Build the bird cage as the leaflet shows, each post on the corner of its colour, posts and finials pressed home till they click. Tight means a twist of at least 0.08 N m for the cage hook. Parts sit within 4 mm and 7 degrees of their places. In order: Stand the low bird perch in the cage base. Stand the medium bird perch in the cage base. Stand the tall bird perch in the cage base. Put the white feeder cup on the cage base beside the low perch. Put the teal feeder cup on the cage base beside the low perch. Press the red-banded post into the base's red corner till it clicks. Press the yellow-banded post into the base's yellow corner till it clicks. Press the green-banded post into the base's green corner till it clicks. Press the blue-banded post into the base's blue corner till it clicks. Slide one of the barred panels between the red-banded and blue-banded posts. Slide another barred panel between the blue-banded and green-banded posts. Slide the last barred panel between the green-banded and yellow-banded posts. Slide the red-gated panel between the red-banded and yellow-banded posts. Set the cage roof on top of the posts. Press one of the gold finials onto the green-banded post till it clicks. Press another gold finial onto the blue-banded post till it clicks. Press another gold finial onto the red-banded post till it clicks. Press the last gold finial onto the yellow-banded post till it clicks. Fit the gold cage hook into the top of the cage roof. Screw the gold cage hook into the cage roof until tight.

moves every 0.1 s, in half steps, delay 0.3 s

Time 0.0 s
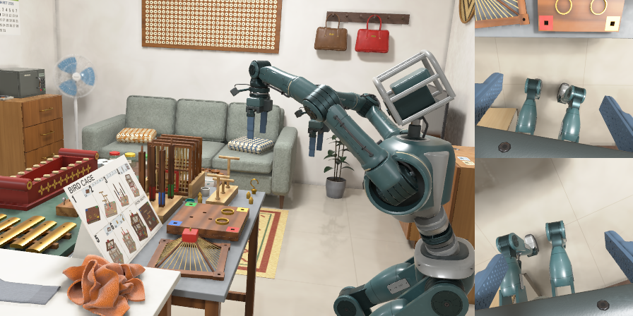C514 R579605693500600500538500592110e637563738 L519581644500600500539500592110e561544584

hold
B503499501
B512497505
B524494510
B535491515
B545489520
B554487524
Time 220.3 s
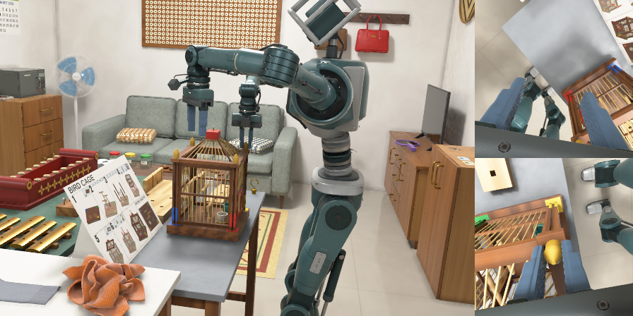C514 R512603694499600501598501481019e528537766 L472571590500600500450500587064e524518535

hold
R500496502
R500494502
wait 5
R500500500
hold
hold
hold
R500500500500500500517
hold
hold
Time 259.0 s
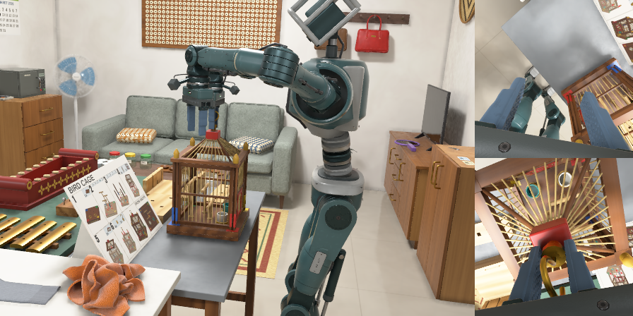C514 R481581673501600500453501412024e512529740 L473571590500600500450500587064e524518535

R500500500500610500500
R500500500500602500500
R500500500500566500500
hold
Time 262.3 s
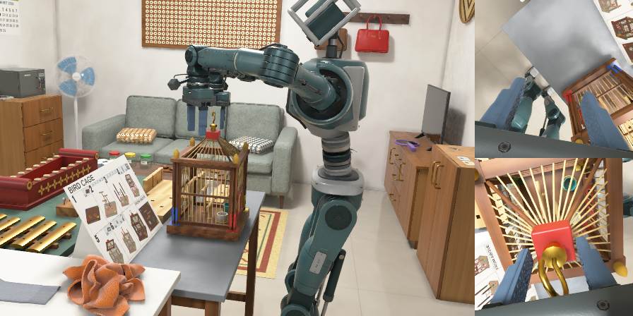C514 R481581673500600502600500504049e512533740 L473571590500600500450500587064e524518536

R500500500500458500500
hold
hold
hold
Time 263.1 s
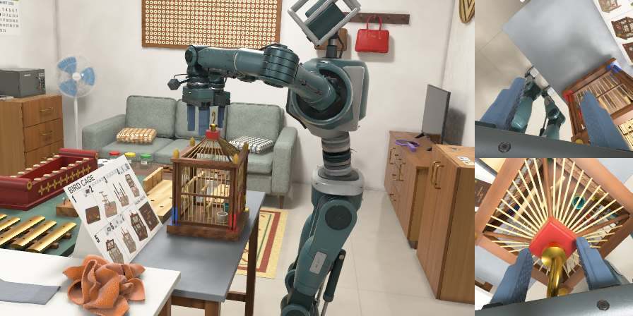C514 R481581673499600501576500565046e512533740 L473571590500600500450500587064e524518536

hold
hold
R500500500500524500500
R500500500500564500494
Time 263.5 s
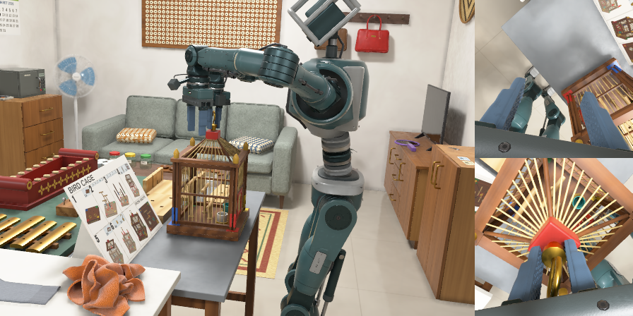C514 R481581673499600501576500565025e512533740 L473571590500600500450500587064e524518536

R500500500500594500500
R500500500500604500500
R500500500500606500500
R500500500500604500500
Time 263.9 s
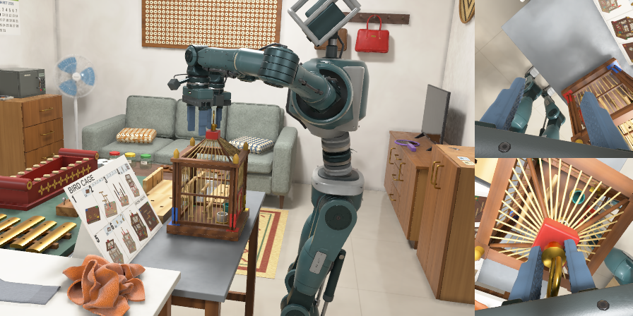C514 R481581673500600502595500530025e512533740 L473571590500600500450500587064e524518536

R500500500500606500500
R500500500500606500500
R500500500500604500500
R500500500500604500500
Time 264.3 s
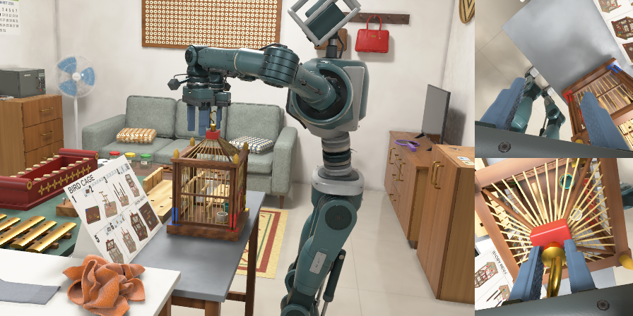C514 R481581673501600502589500455025e512532740 L473571590500600500450500587064e524518536

R500500500500606500500
R500500500500604500500
R500500500500606500500
R500500500500606500500e502486502
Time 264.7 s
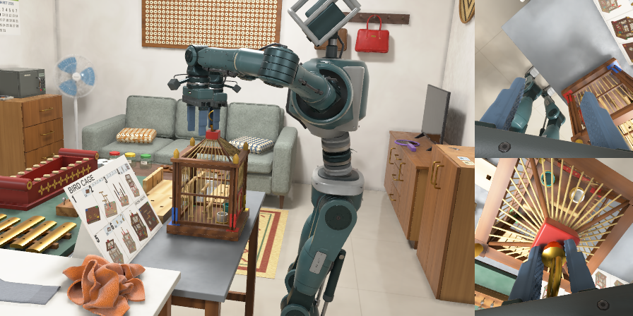C514 R482581673501600501534500406025e512531740 L473571590500600500450500587064e524518536

R500500500500606500500
R500500500500606500500
R500500500500606500500
R500500500500606500500
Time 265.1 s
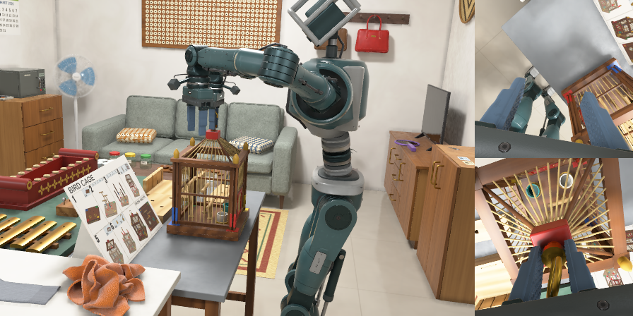C514 R482581673501600500450500413025e512529741 L473571590500600500450500587064e524518536

R500500500500606500500
R500500500500606500500
R500500500500582500500
R500500500500540500500
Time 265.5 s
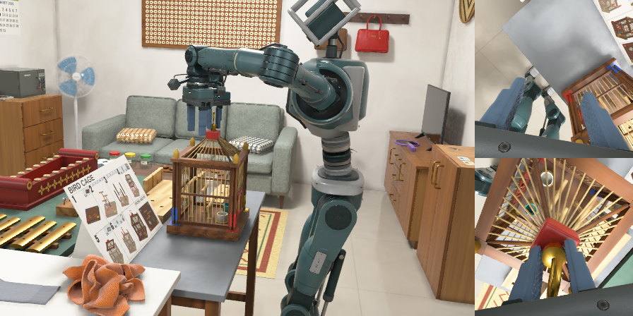C514 R481581673501600499404500473025e513527741 L473571590500600500450500587064e524518536

hold
hold
R500500500500500500525
hold
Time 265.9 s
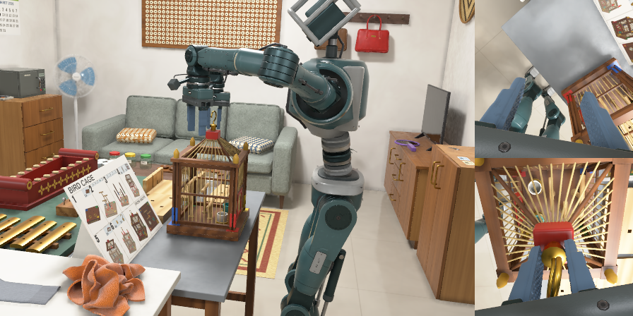C514 R481581673500600499400500500025e513526741 L473571590500600500450500587064e524518536

hold
hold
hold
hold
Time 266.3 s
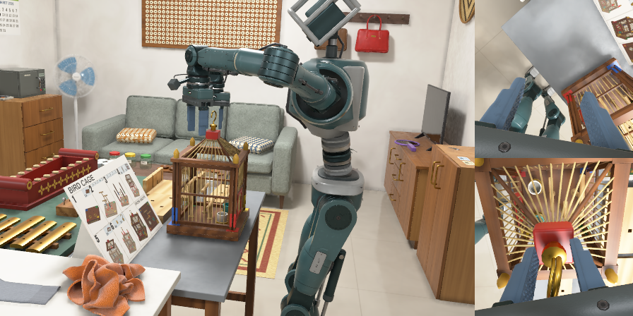C514 R481581673500600499400500501045e513526741 L473571590500600500450500587064e524518536

R500500500500492500500
R500500500500458500500
R500500500500420500500
R500500500500400500500
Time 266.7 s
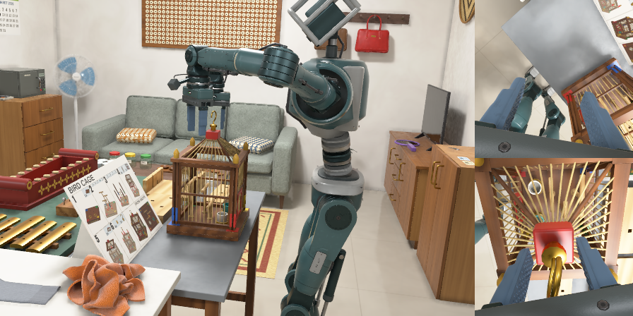C514 R481581673500600499400500499050e513527741 L473571590500600500450500587064e524518536

R500500502500396500500
R500500502500394500500
R500500500500394500500
R500500500500396500500
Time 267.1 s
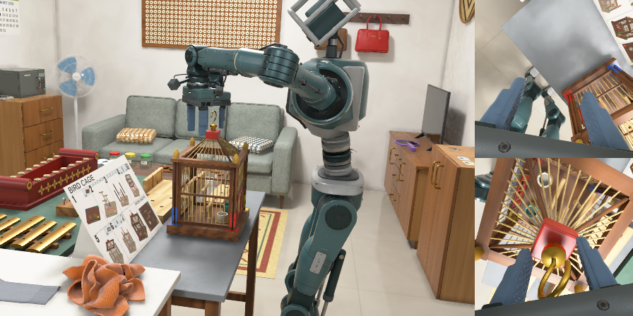C514 R482581673501600499428501430050e513529741 L473571590500600500450500587064e524518536

R500500500500396500500
R500500500500396500500
R500500500500394500500
R500500500500394500500
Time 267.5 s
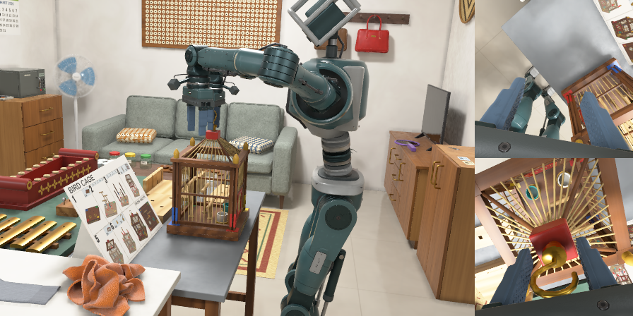C514 R481581673502600500487501401050e512530740 L473571590500600500450500587064e524518536

R500500500500394500500
R500500500498394500500
R500500500498394500500
R500500500500396500500e500500500
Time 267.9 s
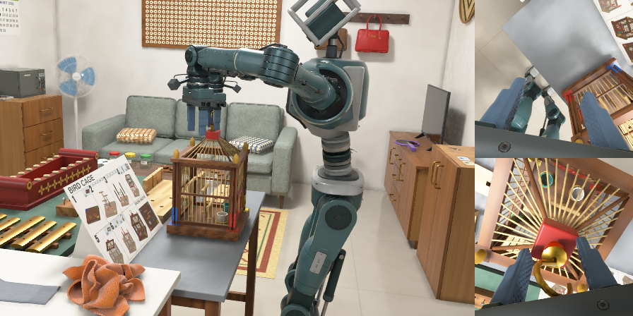C514 R481581673501600502559500420050e512532740 L473571590500600500450500587064e524518536

R500500500500394500500
R500500500500396500500
R498500502500396500500
R498500500500396500500
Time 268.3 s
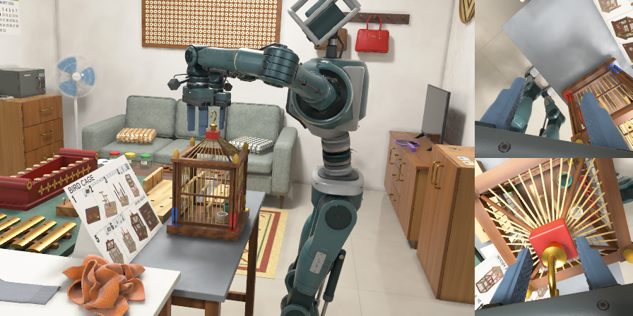C514 R481581673501600501599500484050e512532740 L473571590500600500450500587064e524518536

R500500500500396500500
R500500500500396500500
R500500500500394500500
R500500500500394500500
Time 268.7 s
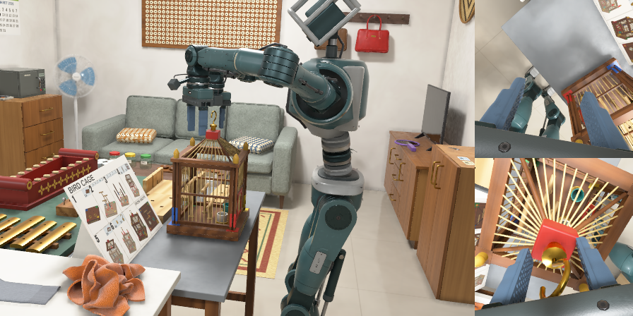C514 R481581673500600501583500556050e512534740 L473571590500600500450500587064e524518536

R500500500500396500500
R500500500500394500500
R500500500500394500500
R500500500500396500500
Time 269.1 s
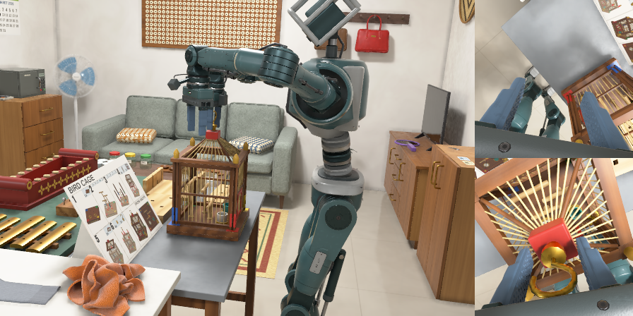C514 R481581673499600500521500598050e512535741 L473571590500600500450500587064e524518536

R500500500500404500500
R500500500500436500500
hold
hold
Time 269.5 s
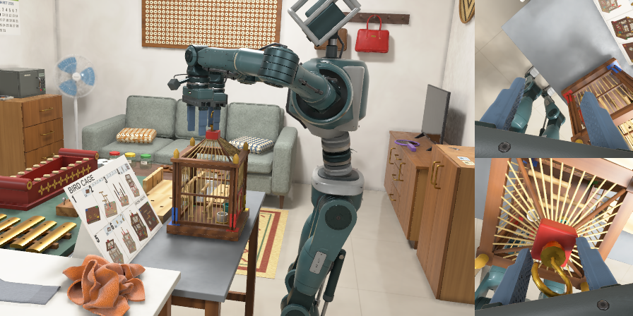C514 R481581673499600500448500586050e512536741 L473571590500600500450500587064e524518535

hold
R500500500500500500471
hold
hold
hold
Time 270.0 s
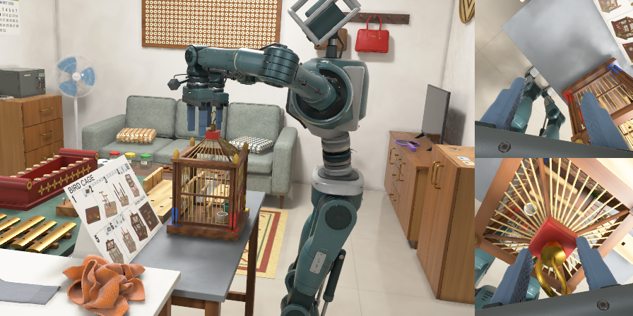C514 R481581673499600500440500580050e512536741 L473571590500600500450500587064e524518535

hold
hold
R500500500500524500500e500492498
R500500500500564500494
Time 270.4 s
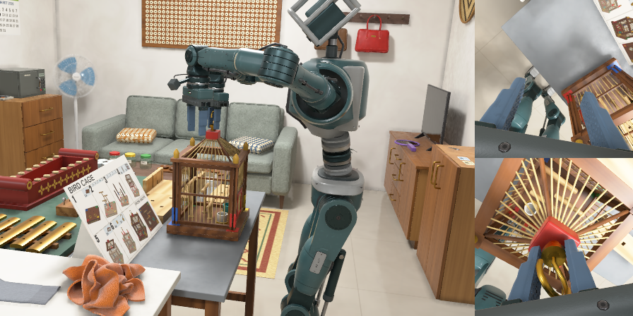C514 R481581673499600499439500579025e512536741 L473571590500600500450500587064e524518535

R500500500500592500500
R500500500500604500500
R500500500500604500500
R500500500500604500500
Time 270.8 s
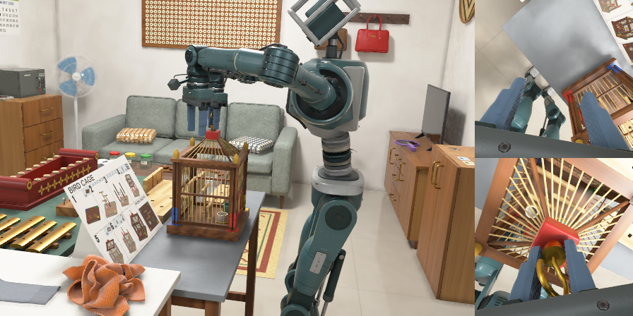C514 R481581673499600500465500594025e512535741 L473571590500600500450500587064e524518536

R500500500500604500500
R502500500500606500500
R502500500500604500500
R502500500500606498500
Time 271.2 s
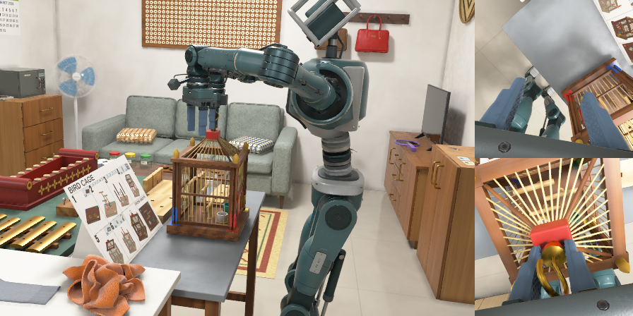C514 R481581673499600501540500592025e512534741 L473571590500600500450500587064e524518536

R502500500500604498500
R502500500500604500500
R500500500500606500500
R500500500500606500500
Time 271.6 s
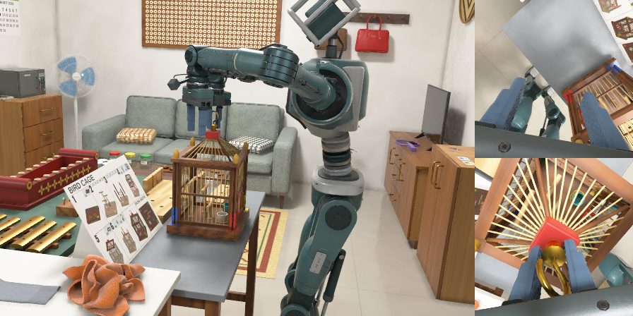C514 R481581673500600501592500538025e512533740 L473571590500600500450500587064e524518536

R500500498500604500500
R500500498500606500500
R500500500500606500500
R500500500500606498500e503488504
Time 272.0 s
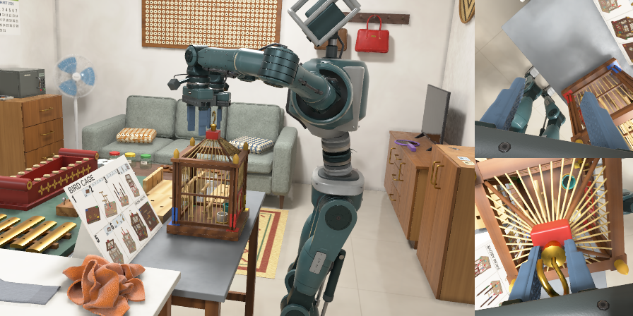C514 R482581673500600501593500464025e512533740 L473571590500600500450500587064e524518536

R500500500500478500500
R500500500500440500490
R500500498498464500494
hold
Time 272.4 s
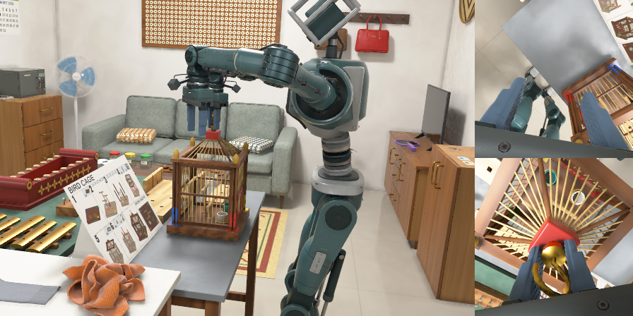C514 R482581673502600501551500414027e512531740 L473571590500600500450500587064e524518536

hold
R500500500500508500490
R500500500500512500500
R500500500500514500500
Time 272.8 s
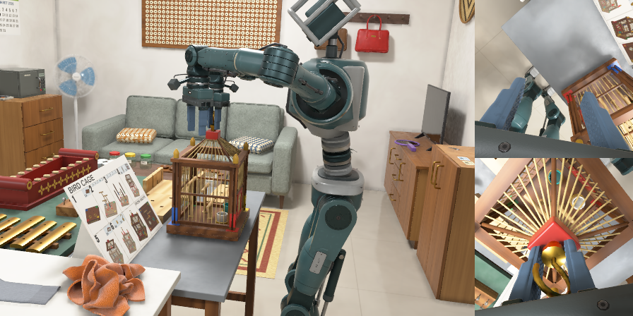C514 R482581673501600501573500432025e512531740 L473571590500600500450500587064e524518536

R500500500500516500500
R500500500500512500500
R500500500500508500500
R500500500500506500500
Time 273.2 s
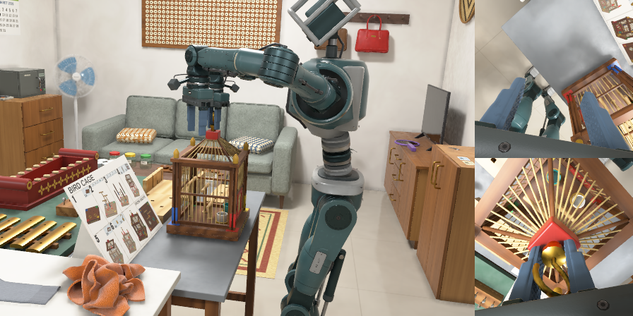C514 R482581673501600501568500426024e512531740 L473571590500600500450500587064e524518535

R500500500500506500500
R500500500500506500500
R500500500500506500500
R500500500500506500500
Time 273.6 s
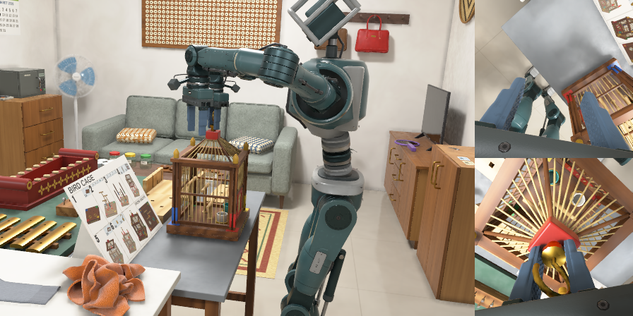C514 R482581673501600501563501423024e512531740 L473571590500600500450500587064e524518535

R500500500500506500500
R500500500500506500500
hold
R500500500500506500500
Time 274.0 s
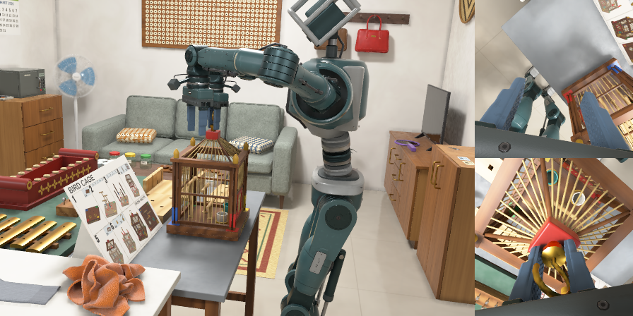C514 R482581673501600501561501420024e512531740 L473571590500600500450500587064e524518536

R500500498500508500500
R500500500500500500500
hold
hold
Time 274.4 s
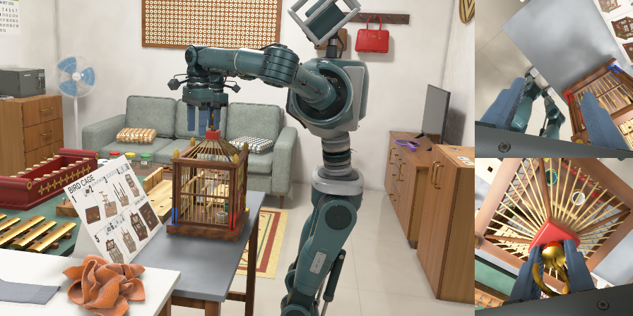C514 R482581673501600501559501419024e512531740 L473571590500600500450500587064e524518536

hold
hold
R500500500500500500530
hold
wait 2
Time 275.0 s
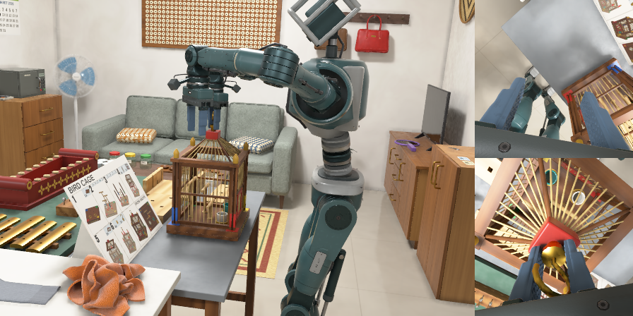C514 R482581673501600501559501419024e512531740 L473571590500600500450500587064e524518536

hold
hold
hold
R500488500
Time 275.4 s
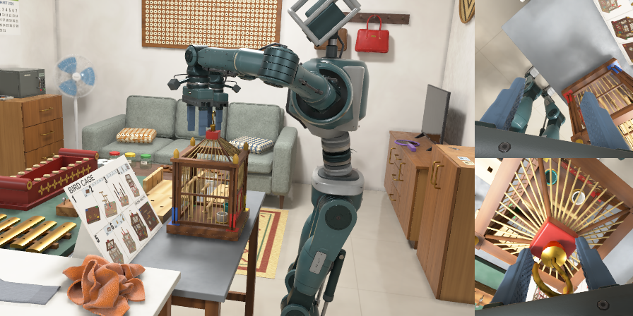C514 R482581673501600501559501419054e512531740 L473571590500600500450500587064e524518536

R500472500
R500454498
R500440498
R503436504
R504436511
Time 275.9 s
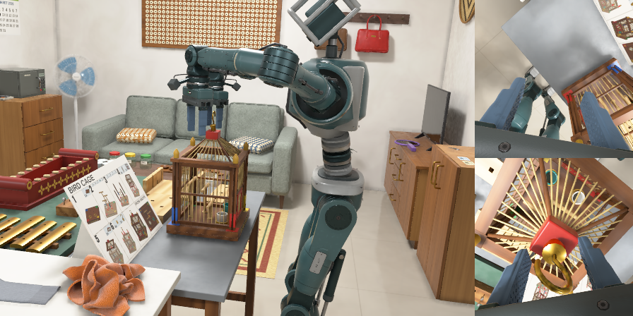C514 R482578673501600501559501419054e512528740 L473571590500600500450500587064e524518536

R510448535
R520466563
R528482586e540490574
R530488596e554480582
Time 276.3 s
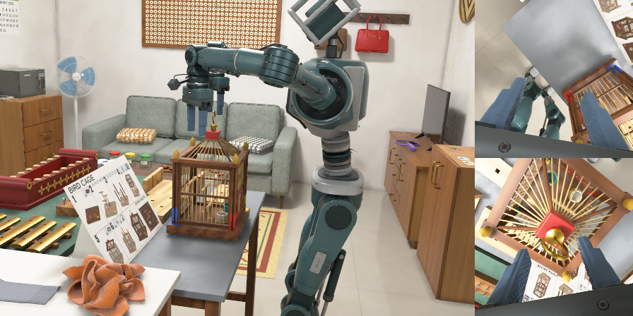C514 R483563676500600501559501419054e514522742 L473571590500600500450500587064e524518536

R532492596e560486581
R532498596e561502576
R532500596
R530500596
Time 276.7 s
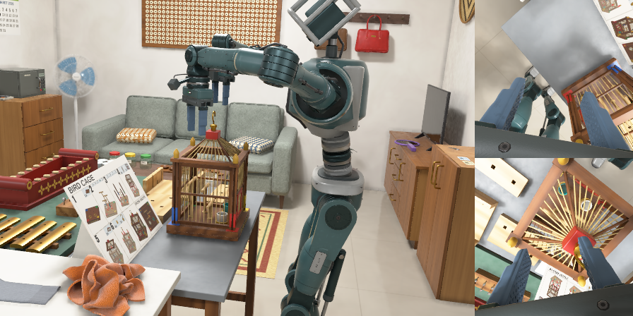C514 R488560693500600501559501419054e525520758 L473571590500600500450500587064e524518535

R529500590
R527500582
R520500565
R515500546
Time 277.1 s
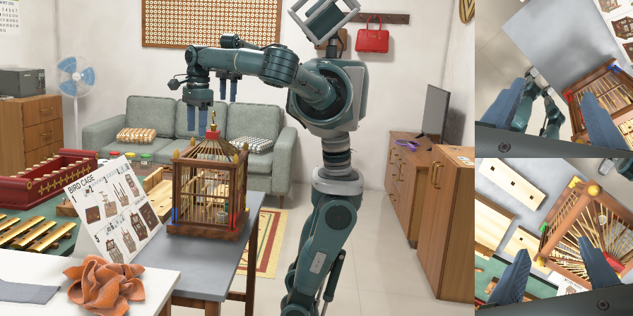C514 R496560715500600501559501419054e539523773 L473571590500600500450500587064e524518535

R509500525
hold
hold
R498500500
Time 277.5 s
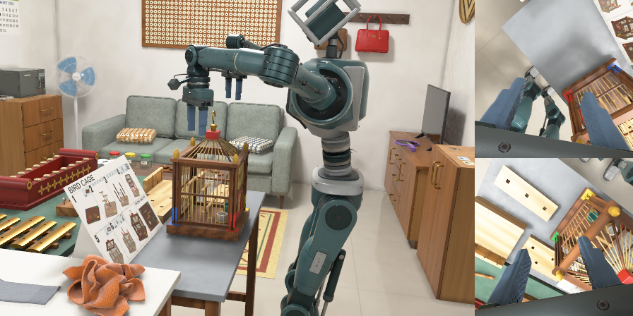C514 R499560725500600501559501419054e547525779 L473571590500600500450500587064e524518535

hold
R500500500
hold
hold
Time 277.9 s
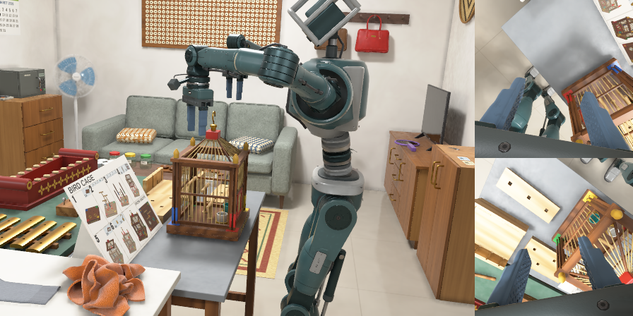C514 R499560726501600502559501419054e547525779 L473571590500600500450500587064e524518536

hold
hold
hold
hold
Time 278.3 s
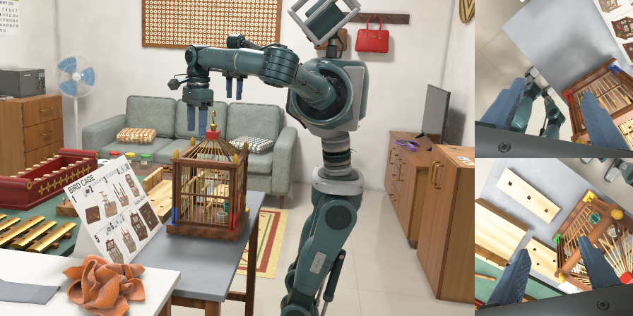C514 R499560726501600502559501419054e547525779 L473571590500600500450500587064e524518536

hold
hold
hold
hold
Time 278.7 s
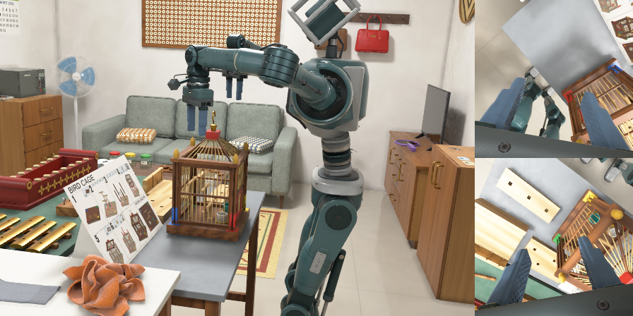C514 R499560726501600502559501419054e547525779 L473571590500600500450500587064e524518536

done
